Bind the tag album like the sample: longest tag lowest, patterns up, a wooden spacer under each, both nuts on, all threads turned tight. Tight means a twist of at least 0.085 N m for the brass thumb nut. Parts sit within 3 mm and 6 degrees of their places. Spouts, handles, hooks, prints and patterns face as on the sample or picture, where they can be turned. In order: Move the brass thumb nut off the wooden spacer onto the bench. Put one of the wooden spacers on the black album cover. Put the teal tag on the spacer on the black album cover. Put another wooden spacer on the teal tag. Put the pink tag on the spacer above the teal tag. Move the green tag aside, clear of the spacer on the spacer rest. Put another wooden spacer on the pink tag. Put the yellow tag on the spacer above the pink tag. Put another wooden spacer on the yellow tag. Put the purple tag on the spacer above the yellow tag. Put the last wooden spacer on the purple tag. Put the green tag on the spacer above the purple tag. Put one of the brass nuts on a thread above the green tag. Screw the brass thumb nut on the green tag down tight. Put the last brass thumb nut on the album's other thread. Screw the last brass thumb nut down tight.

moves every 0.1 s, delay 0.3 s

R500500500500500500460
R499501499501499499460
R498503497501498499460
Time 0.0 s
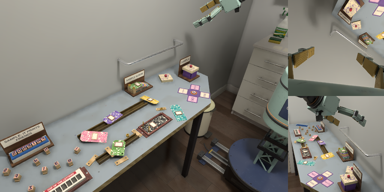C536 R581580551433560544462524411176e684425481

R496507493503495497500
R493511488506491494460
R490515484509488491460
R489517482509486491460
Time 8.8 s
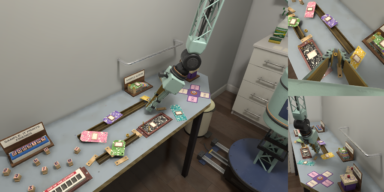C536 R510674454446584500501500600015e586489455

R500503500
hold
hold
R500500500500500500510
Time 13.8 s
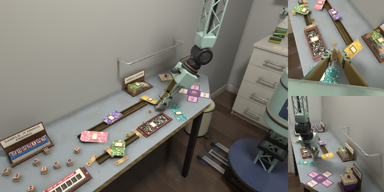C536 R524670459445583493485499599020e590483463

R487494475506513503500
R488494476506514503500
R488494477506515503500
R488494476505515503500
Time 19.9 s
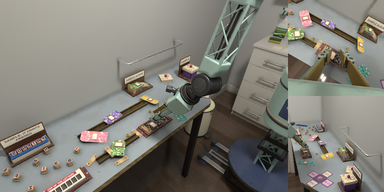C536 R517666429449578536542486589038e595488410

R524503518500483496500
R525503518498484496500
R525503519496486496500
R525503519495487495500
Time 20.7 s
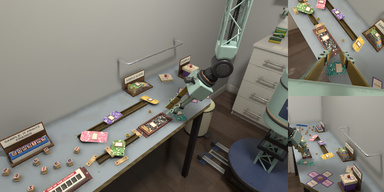C536 R538668443445583510497486599038e594480434

R516505514493493496500
R510506508495496497500
R504505503498498498500
R501503502
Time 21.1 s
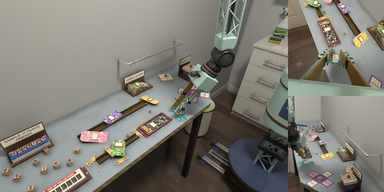C536 R548670451449586492481498598038e593479457

R499501500
hold
hold
hold
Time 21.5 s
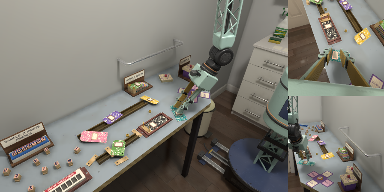C536 R550671452451586489479500598038e593480460

R500502500
R500506500
R500510500
R500512500
R500509500
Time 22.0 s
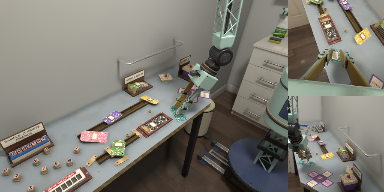C536 R549672452451586490479500598038e592481460

R500506500
hold
hold
hold
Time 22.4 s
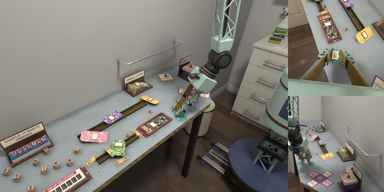C536 R549676452451586490479500598038e589485460

R500500500500500500489
hold
hold
hold
R500500500500500500497
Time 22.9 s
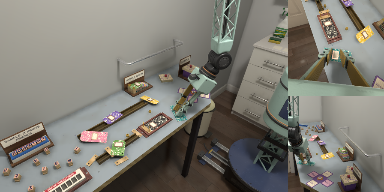C536 R549676452451586490479500598037e589485460

hold
hold
R500497500500500500496
R500493500500500500508
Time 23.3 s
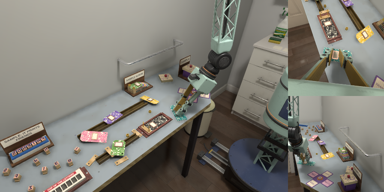C536 R549676452451586490479500598027e589485460

R499487499
R496484497501502501500
R490485494504504502500
R485489491507507503500
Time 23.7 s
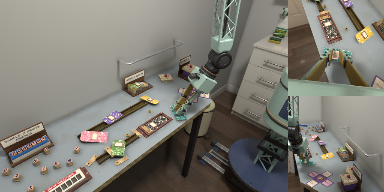C536 R549674452451586490479500598027e591482460

R481492488508510503500
R480492487509512504500
R479492486509513504500
R480492486508513504500
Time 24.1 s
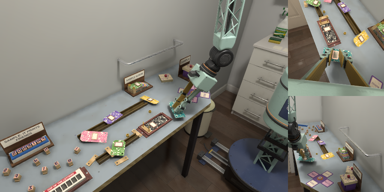C536 R545669449448585497485494599027e594478449

R480492486507515503500
R479493486505516503500
R480493485503517503500
R480492486502518503500
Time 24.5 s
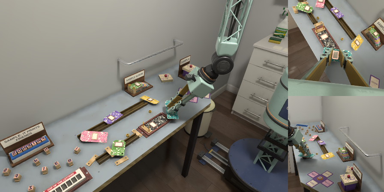C536 R537666444446583513501485599027e596478435

R481493487500518503500
R481493487498518502500
R482493488496518502500
R483494487495517502500
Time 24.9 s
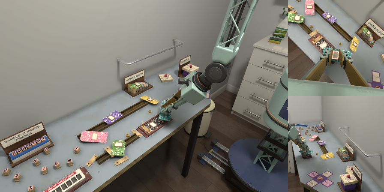C536 R528662438448580530525481595027e598479421

R484495488493516502500
R484495489492516502500
R484494490491516501500
R485494490491515501500
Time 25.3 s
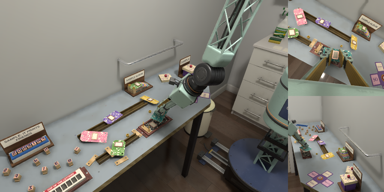C536 R520660433457581539552487584027e599481414

R489497492492511501500
R493500495494506501500
R496508498497503501500
R498514500
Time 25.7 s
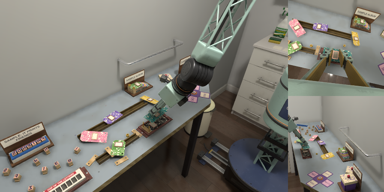C536 R514657428465585539571497571027e598482415

R499514500
R501508500
R501504500
R500502500500500499500
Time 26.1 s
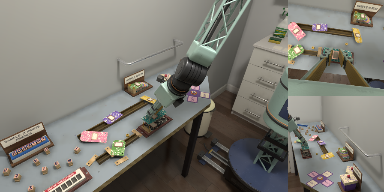C536 R512660428466587537574500568027e596484415

hold
hold
R500502501
R500505501
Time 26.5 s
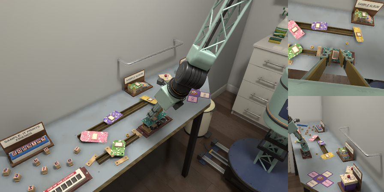C536 R512663428466586537573500568027e595486414

R500506500
R500506500
R500507500
R500510500
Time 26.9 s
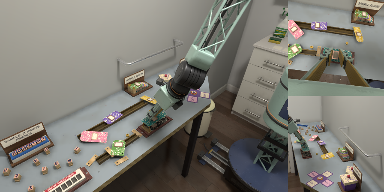C536 R512664428466587537574500568027e594487414

R500509500
R500507500
hold
hold
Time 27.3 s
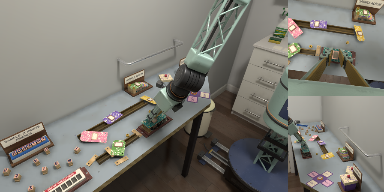C536 R512667428466587537574500568027e593489414

hold
R500499501
R500498501
R500497500
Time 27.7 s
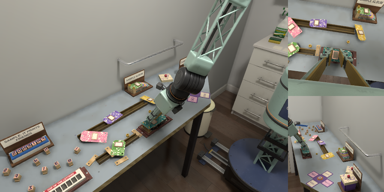C536 R512669428466587537574500568027e592490414

R500497500
R500499500
R500502500
R500504500
